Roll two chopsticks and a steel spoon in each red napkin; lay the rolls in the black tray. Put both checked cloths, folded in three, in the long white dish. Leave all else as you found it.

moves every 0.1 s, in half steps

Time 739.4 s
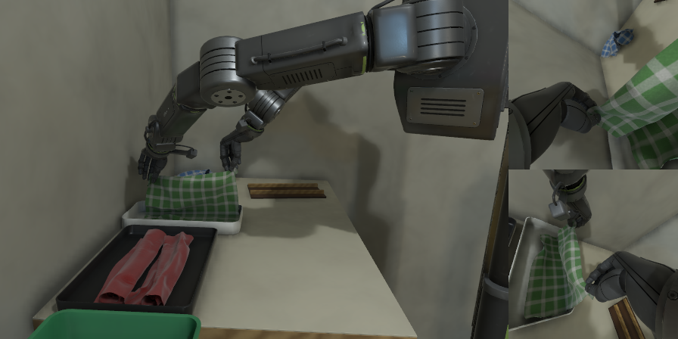C514 R485557487496600503424495564000t514537603i517548606m503544604r489541603l477542592e554480518 L433567490469595509523517404000t514462602i518451605m504453604r489455602l477453592e490497409

R504520486 L504520486
R502522482 L504520480
R503522478 L505520476
R501520476 L505518474
R503522474 L505518472
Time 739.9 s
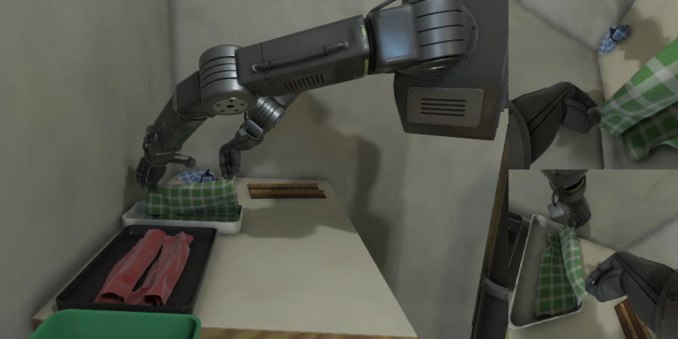C514 R485562483496600503424495564000t514537603i517548606m503544604r489541603l477542592e552484515 L432572487469595509523517404000t514462602i518451605m504453604r489455602l477453592e490500407

R503520474e494530483 L505518472
R503520476e496534485 L505518472
R503520478e497538488 L505518474
R503520478e496538485 L505518476
R503518478e498536486 L505516476
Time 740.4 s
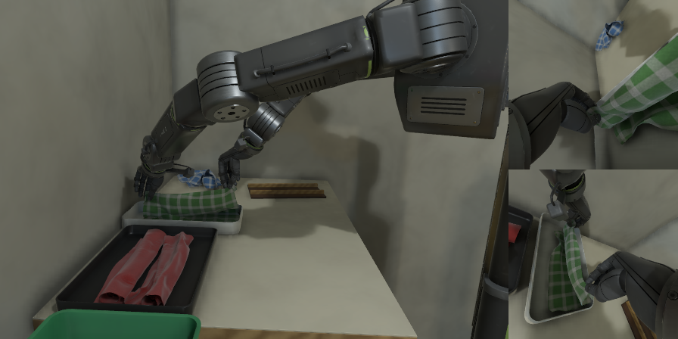C514 R485566478496600503424495564000t514537603i517548606m503544604r489541603l477542592e551490512 L432577481469595509523517404000t514462602i518451605m504453604r489455602l477453592e490503403

R503518478e496532483 L505516476
R503518478e498534484 L505516476
R503518478e500538484 L505516476
R503516478e500534484 L505514476
R502514480e500532484 L507512479
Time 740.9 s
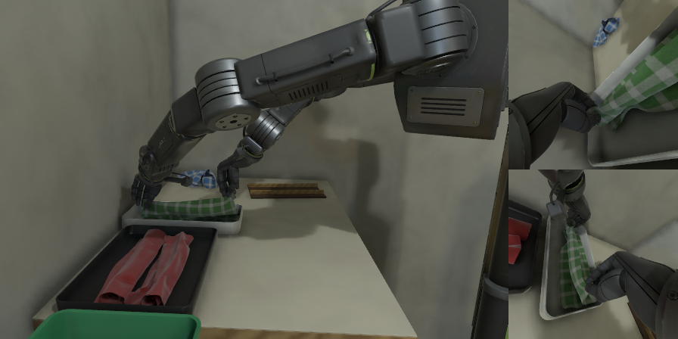C514 R485570473496600503424495565000t514537603i517548606m503544604r489541603l477542592e551497509 L432581476469595509523517404000t514462602i518451605m504453604r489455602l477453592e491506399

R502512482e502530486 L506510481
R502508486e501528488 L504508484
R503506488e501522490 L505506489
R503506492e503522492 L505504491
Re502516496
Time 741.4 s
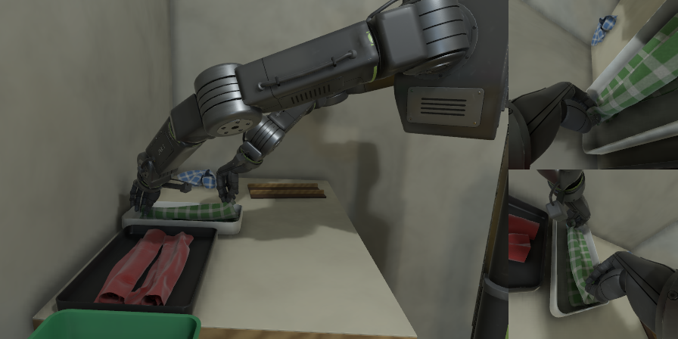C514 R484572470496600503424495564000t514537603i517548606m503544604r489541603l477542592e551502507 L432583473469595509523517404000t514462602i518451605m504453604r489455602l477453592e491508397

hold
hold
hold
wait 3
L506494501
hold
